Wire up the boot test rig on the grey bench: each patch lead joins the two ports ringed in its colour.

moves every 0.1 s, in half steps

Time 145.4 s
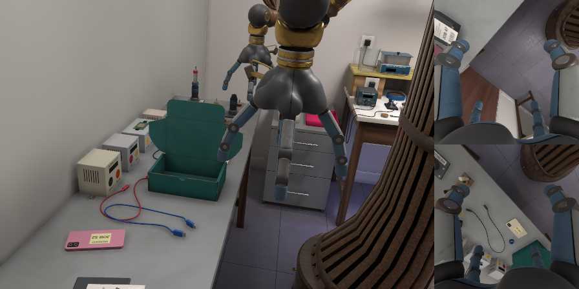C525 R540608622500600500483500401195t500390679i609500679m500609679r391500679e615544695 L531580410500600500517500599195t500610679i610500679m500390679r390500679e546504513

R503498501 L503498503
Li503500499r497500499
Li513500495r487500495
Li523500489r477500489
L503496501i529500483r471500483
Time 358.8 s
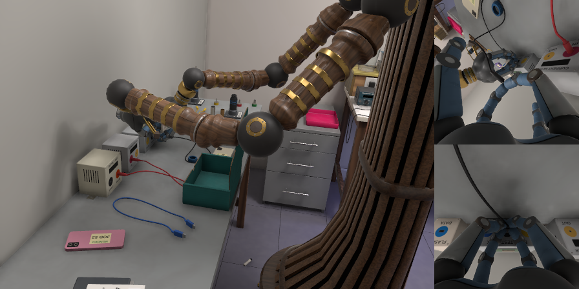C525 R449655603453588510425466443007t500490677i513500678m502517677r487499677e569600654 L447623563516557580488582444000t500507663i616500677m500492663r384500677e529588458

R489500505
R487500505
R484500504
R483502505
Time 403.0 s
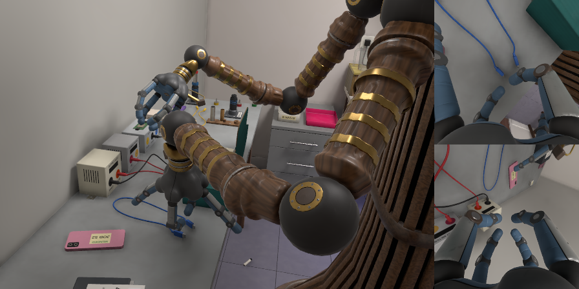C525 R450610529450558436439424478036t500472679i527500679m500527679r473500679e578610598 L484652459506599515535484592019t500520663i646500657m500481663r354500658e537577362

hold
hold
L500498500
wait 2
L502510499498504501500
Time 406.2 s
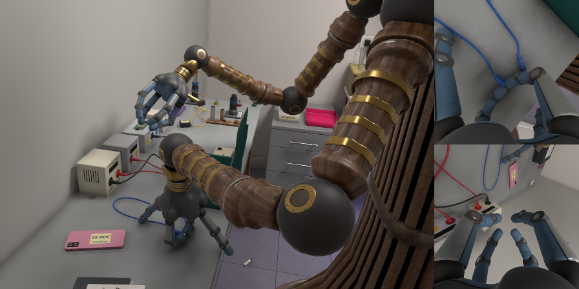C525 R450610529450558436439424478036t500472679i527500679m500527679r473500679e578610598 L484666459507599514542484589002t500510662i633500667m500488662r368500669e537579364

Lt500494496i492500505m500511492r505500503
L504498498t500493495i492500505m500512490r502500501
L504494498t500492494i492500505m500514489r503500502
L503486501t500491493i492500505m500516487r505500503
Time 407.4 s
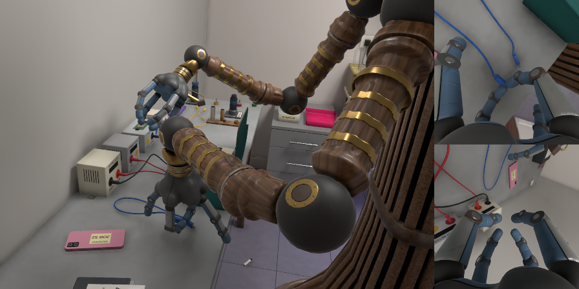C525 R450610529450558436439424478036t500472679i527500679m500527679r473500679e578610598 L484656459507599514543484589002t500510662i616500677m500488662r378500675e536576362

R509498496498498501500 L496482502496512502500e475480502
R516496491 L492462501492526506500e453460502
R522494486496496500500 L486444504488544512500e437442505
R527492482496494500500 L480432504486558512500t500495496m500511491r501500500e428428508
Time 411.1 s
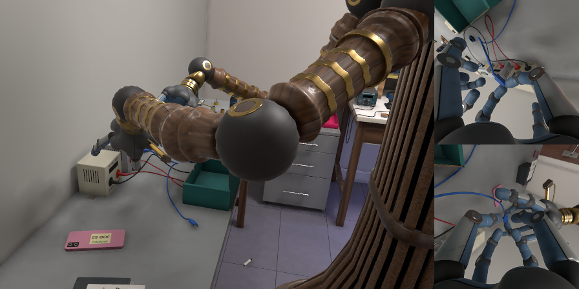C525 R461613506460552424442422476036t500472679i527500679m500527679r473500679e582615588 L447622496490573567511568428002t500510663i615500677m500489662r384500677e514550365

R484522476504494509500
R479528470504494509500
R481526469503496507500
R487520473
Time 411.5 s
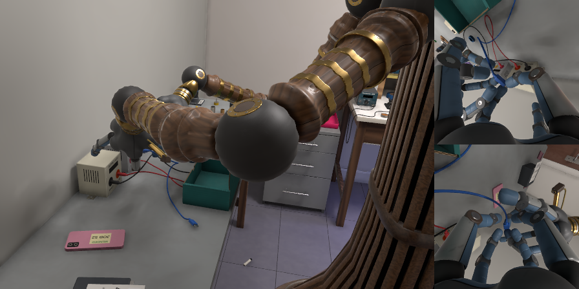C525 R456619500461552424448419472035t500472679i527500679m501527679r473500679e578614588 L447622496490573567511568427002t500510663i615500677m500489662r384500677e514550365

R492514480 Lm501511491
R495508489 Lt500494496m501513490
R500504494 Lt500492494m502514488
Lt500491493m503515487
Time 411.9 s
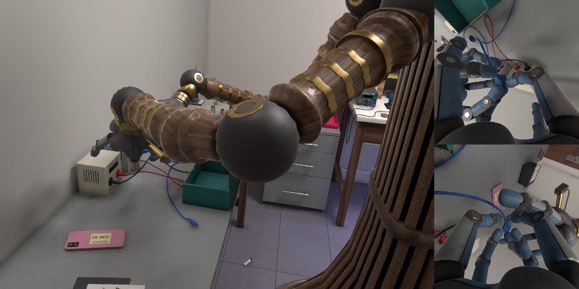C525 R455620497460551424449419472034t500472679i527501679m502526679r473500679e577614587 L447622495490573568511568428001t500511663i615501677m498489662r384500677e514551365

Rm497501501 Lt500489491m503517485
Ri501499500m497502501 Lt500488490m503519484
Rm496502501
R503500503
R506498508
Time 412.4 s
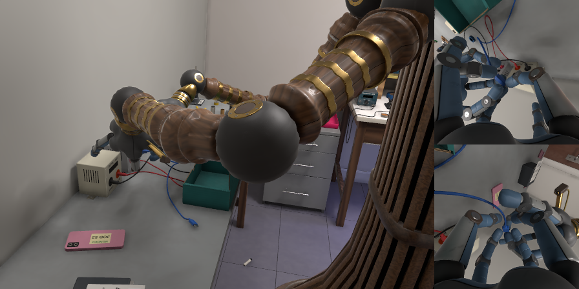C525 R455620498460551424449419472034t500472679i526501679m501526679r473500679e577614587 L447622495490573568511568428001t500510663i616501677m498489662r384500677e514551365

Rm496502500
R502498506
Ri502498500m495502500
hold
Rt500504500i498499501m497499501r504500500
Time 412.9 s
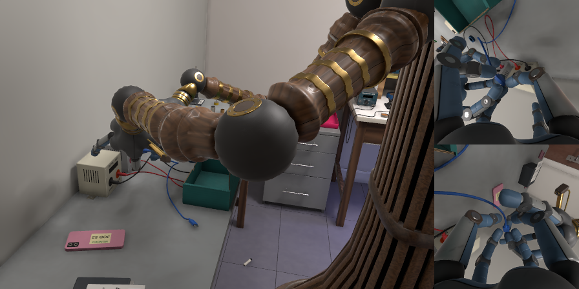C525 R456620498460552424448419472035t500472679i526501678m501526678r473500679e577614587 L447622496490573567511568427001t500510663i616501677m498489662r384500677e513550365

R503500501t500506500i497499501m499496501r506500500
R503502501i496499500m499496500r506500499
Rt500506499i494500499m499494499r502500499 Lm504518484
Rt500506500i494500500m499494500 Lt500489491m504516486
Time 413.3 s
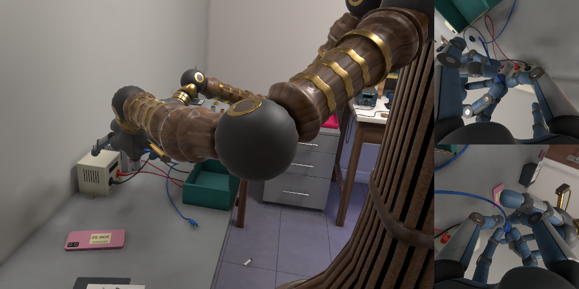C525 R456620498460552424448419472025t500479679i523500679m501523679r477500679e578614587 L447622496490573567511568427001t500510663i616500677m499489662r384500677e514550365

Rt500505500 Lt499488490m503517485
Rt500505500i495500500m498500500 Lm502518484
Rt500506500i494500500m498501499
Rt500506500i494500500
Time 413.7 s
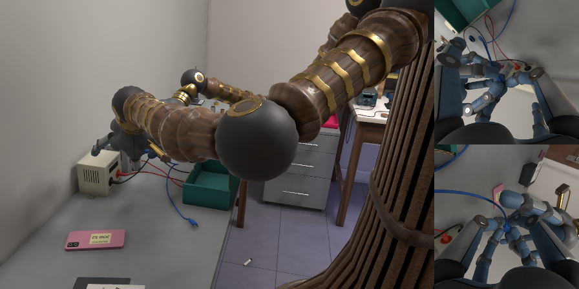C525 R456620498460552424448419472018t500484680i517500679m502522680r477500679e578614587 L447622496490573567511568427001t500510663i616500677m501489662r384500677e514550365

Rt500501499i494500500 Lt499489491m501516487
Ri494500499 Lt499488490m501517485
Rt500504498i497500498m498497498r501500499 Lm501518484
Rt500503499i500500498m499498499
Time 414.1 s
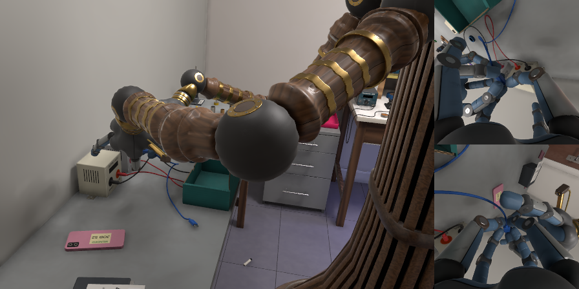C525 R456620498460552424448419472018t500485679i513500680m501523679r477500679e578614587 L447622496490573567511568428001t500510663i616500677m501489662r384500677e514550365

Rt500497500i506500499m499500500r499500500
Rt500490499i510500499m499502499r498500500
Rt500489500i510500500m498502500
Rt500491499m498503500
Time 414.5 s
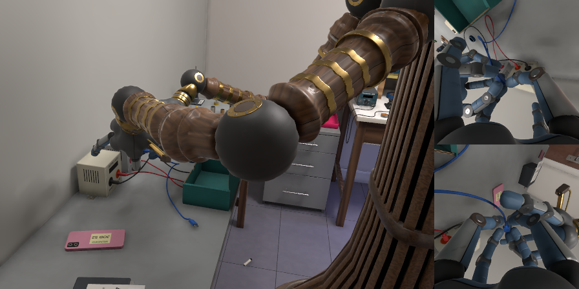C525 R456620498460552424448419472025t500478679i521500678m502523678r476500678e578614587 L447622496490573567511568428001t500510663i616500677m501489662r384500677e514550365

Rt500497500
Rm497504501
Ri502500500
R501500502497500499500
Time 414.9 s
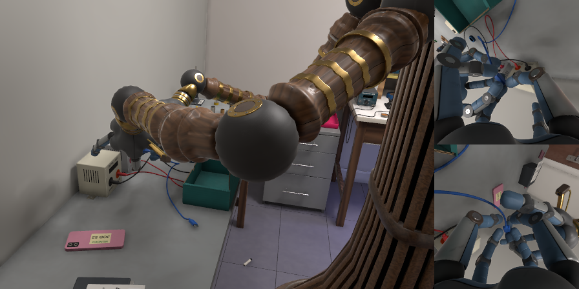C525 R456620498460552424448419472029t500475679i524500679m501523678r476500678e578614587 L447622496490573567511568428001t500510663i616500677m500489662r384500677e514550365

R503502501490500498500m496504501
R503502503490500498500i502500501m496504501
hold
Ri503499501m495503501
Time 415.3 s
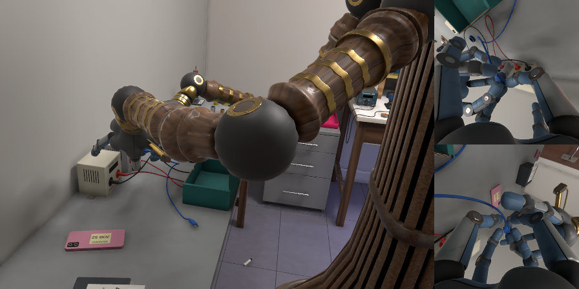C525 R456621498461548422448418476031t500475679i524501679m502525679r476500678e579615585 L447622496490573567511568427001t500510663i616500677m500489662r384500677e513550365

hold
Rt500501500i501499501m496502501 Lt499487489m501518485
Rt500505500i496499500m498496500r504500500
R502500504
Rt500505500i495500500m498495500r504500500
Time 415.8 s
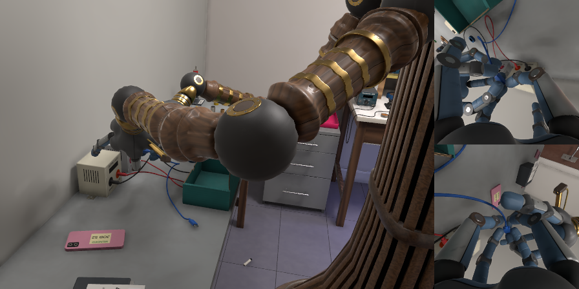C525 R456621498461548422448418476025t500479679i522500679m502523679r478500679e579615586 L447622496490574567511568427001t500510663i616500677m500489662r384500677e513550365

R502500504t500505500i495500500m498499500r499500500
Rt500505500i495500500
Rt500505500i494500500
Rt500505500i494500500
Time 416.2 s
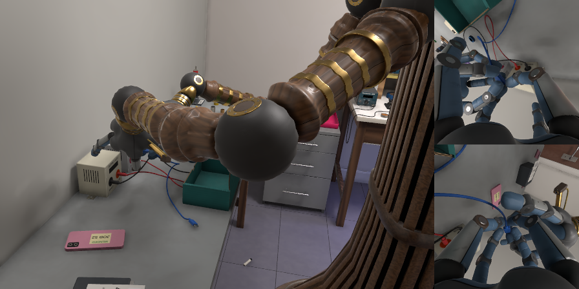C525 R456621498461548422447418476019t500485679i516500679m503524680r477500679e579615586 L447622496490573567511568427001t500510663i616500677m500489662r384500677e513550365

Rt500505500i494500500
Rt500506499i494500499
Rt500506499i499500499
Rt500507499
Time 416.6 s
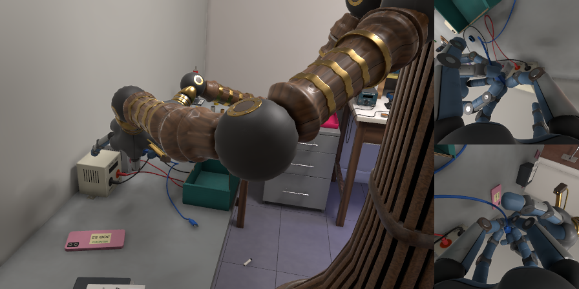C525 R456621498461548422447418476016t500489680i514501680m502525680r477500679e579615586 L447622496490573567511568427001t500510663i616500677m500489662r384500677e513550365

Rt500503498i494500498m498495498r503500499
Rt500508495i486499494m498487494r510500495
Rt500512492i480499489m498480490r517500492 L505498502
Rt500514492i479499487m498479489r517500491
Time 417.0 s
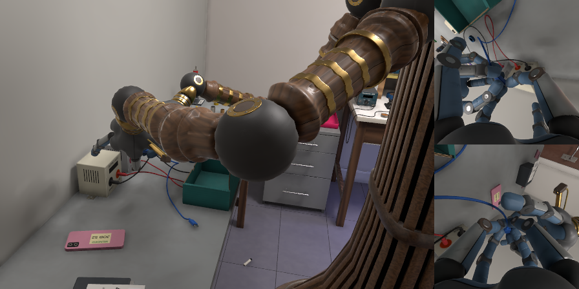C525 R456621498461548422447418476012t500491679i511500679m502522679r482499677e579615586 L447622496490573567511568427001t500510663i616500677m500489662r384500677e514550365

hold
Rr514501493
Rt500512493 Lt499489490m501515488
Lt500495496m501507495
Lt500501500m500499500
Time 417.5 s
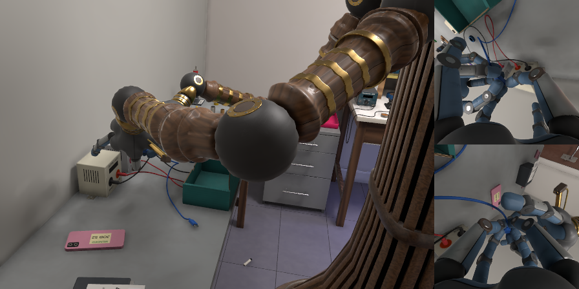C525 R456621498461548422447418476011t500491679i510501679m503522679r482499677e579615586 L447622496490573567511568428001t500510663i616500677m500489663r384500677e514551365

hold
Lt500502500m500498500
Lt500503500m501497500
Lt500506500i502500499m501495500r498500499
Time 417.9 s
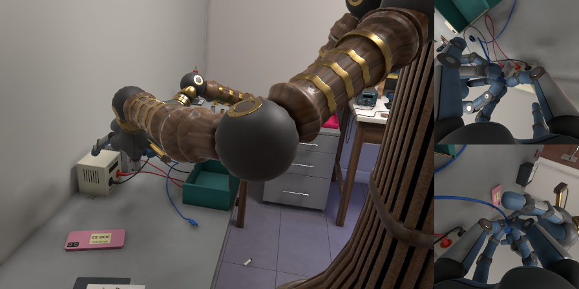C525 R456621499461548422447418476011t500492678i510501679m502522679r482499677e579615586 L447622496490573567511568428006t500512663i616500677m499487663r384500677e514550365

Lt500507500i516500491m501492500r484500491
Li520500489m501492500r479500488
Li520500488m501493500r480500487
Rt500509495i485499492m498485493r510501495 Lt500501499i515500489m501495500r484500489
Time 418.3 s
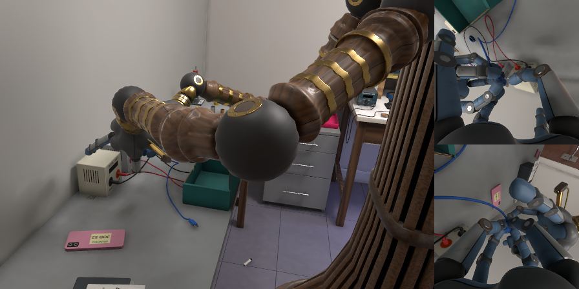C525 R456621499461548422447418476011t500492678i510501679m502522679r482499677e579615586 L447622496490573567511568428020t500519663i634500667m500479663r366500667e514550365

Rt500508495i486499492m498486493r509501495 Li511500491m501497500r489500491
Lm501499500
L504490494
L503480486i502500498m501501500r498500498
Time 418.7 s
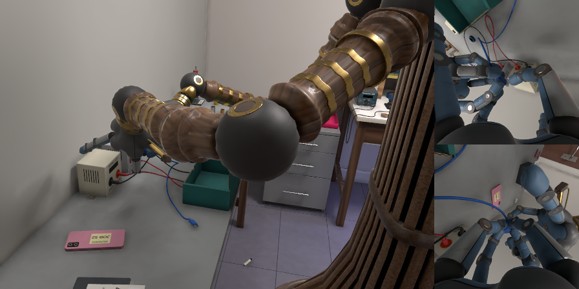C525 R456621499461548422447419476011t500492678i510501679m501522679r481498677e579615586 L448621495490573567511568428023t500520663i645500659m500477663r355500659e514550364

Rt500509495i484499491m499484492r511502494 L494476481m501502500
Rt500511494i482499490m499482491r513502493 L483478481m501503500
Rt500510494i483499490m499483491r512502494 L486486486m501503500e496494502
Rt500508495i486499492m499486493r509502495 L493494494m500503500e495496504
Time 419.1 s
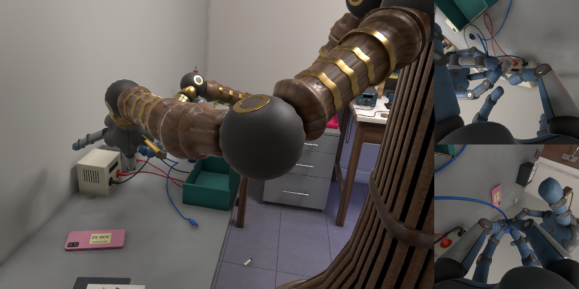C525 R456621498461548422447419476011t500492678i510501679m501522679r481498677e579615586 L445617491490573567511568427021t500520663i646500658m501479663r354500657e515548362

Lm499502500e495498504
hold
hold
hold
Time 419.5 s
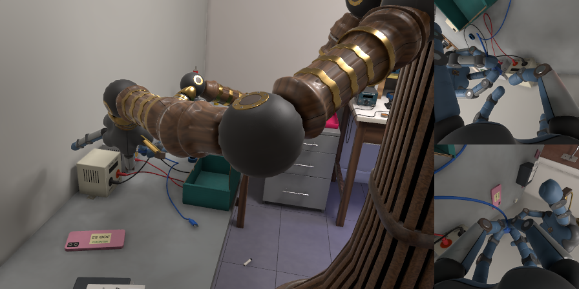C525 R456621499461548422447419476011t500492678i510501679m501522679r481498677e579615586 L444617491490573567511568428019t500520663i646500658m500481663r354500657e515547362

R500496511 L505484487t500502500m500498500
R498492520 L508470473497498499500
R496488532 L517472463489484494500m500498500
R495486539e487486527 L526484463478468488500
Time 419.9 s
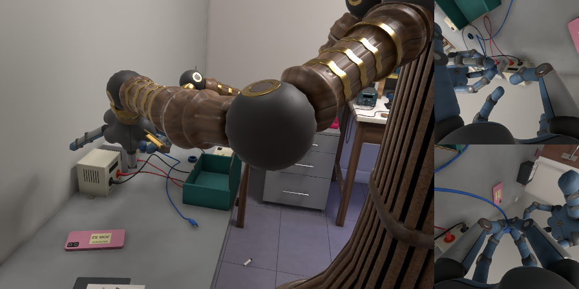C525 R455620503461548422447419476011t500492678i510501679m501522679r481498677e579614587 L446613484487578562520563425023t500521663i646500658m500479663r354500657e517542358

R493486540 L530498468472460486500e490464498
R493488535 L529510477470458484500e495522513
R495490530 L530516479469454483500e494556526
R496490526 L534520477468446481500e482546536
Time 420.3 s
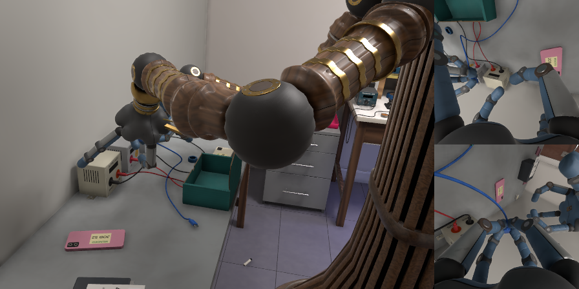C525 R453617511461548422447419476011t500492678i510501679m501522679r481498677e578612592 L452615477480591537552542426023t500522663i646500657m500479663r354500657e516542359

R497492519 L540524477469440478500e469518539
R500496511 L547526478475434476500e467508540
L553528482479430476500e474518537
L557530487486428476500e483530533
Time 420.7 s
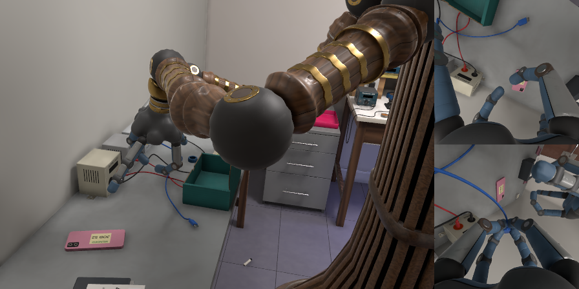C525 R452617513461548422447419476011t500492678i510501679m501522679r481498677e577612593 L463622471484598512589519458023t500522663i646500657m500479663r354500657e512547365

L560532488490428476500
L561534490493426477500
L563538491494426481500e507540517
L565550495496428484500e514540512
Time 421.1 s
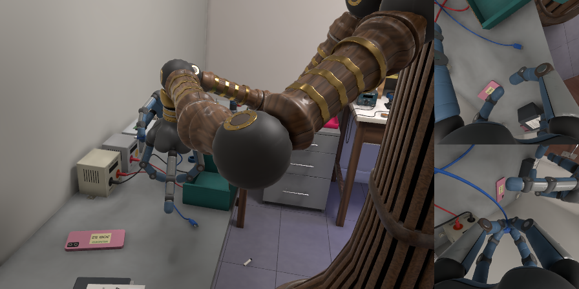C525 R452617512461548422447419476011t500492678i510501679m501522679r481498677e577612593 L476630468496600501599504513023t500522663i646500657m500479663r354500657e513556369

L567564500497430488500e529562512
L568578507499434492500e544582512
L562582509499442498500e551582513
L542572508500464500500e538558513
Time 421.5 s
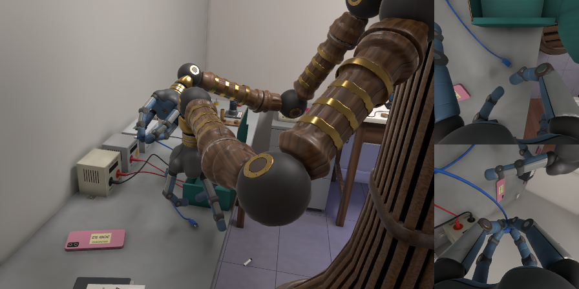C525 R452617512461548422447419476011t500492678i510501679m501522679r481498677e577612593 L490647469500600500583500556023t500522663i646500657m500479663r354500657e523572371

L519554505500486500500
L505530502500496500500
L503512501
hold
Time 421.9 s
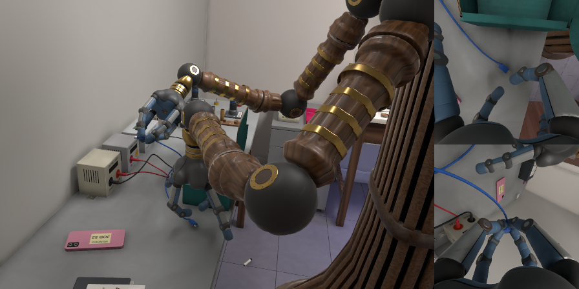C525 R452617512461548422447419476011t500492678i510501679m501522679r481498677e577612593 L491654469500600500581500559023t500522663i646500657m500479663r354500657e526577372

hold
L503498501
L503508501
L505522502
L508536503500502500500
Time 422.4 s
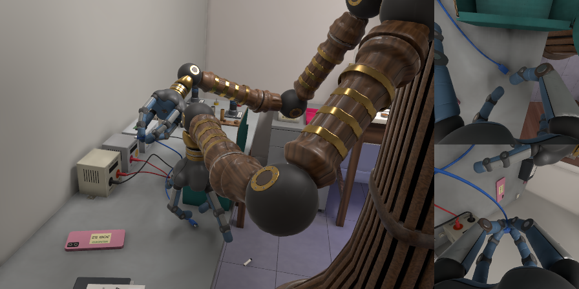C525 R452617512461548422447419476011t500492678i510501679m501522679r481498677e577612593 L491656469500600500581500559023t500522663i646500657m500479663r354500657e526578372

L510546504
L506542504500502500500e502510510
L503532503
R503498501 L503520501
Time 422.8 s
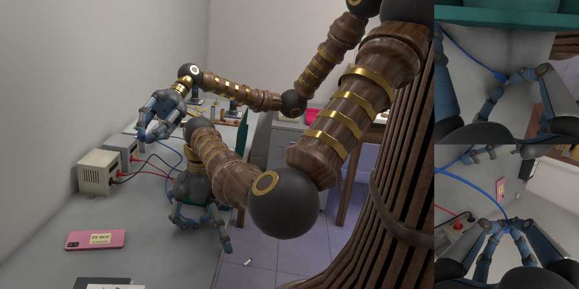C525 R452617512461548422447419476011t500492678i510501679m501522679r481498677e577611593 L492665470501600500582499558023t500522663i646500657m500479663r354500657e528580374

L503512501
hold
hold
hold
Lt500495500m500505500
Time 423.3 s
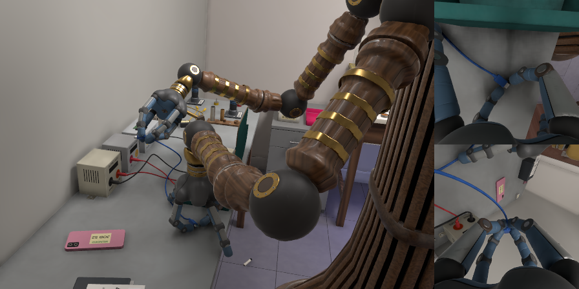C525 R452617512461548422447419476011t500492678i510501679m501522679r481498677e577612593 L492667470501600500582499558023t500522663i646500657m500479663r354500657e528581374

hold
Lt500495500m500505500
Lt500495500m500505499
Lt500495500m500505500
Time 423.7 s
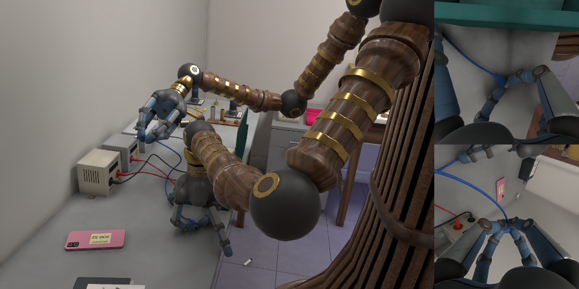C525 R452617512461548422447419476011t500492678i510501679m501522679r481498677e577612593 L492667470501600500582499558013t500516663i646500657m500483663r354500657e528581374

Lt500499499m500503498
Lt500496497i496500504m500507495r504500504
Lt500494495i492500506m500511492r507500506
Lt500494496m500509494r508500506
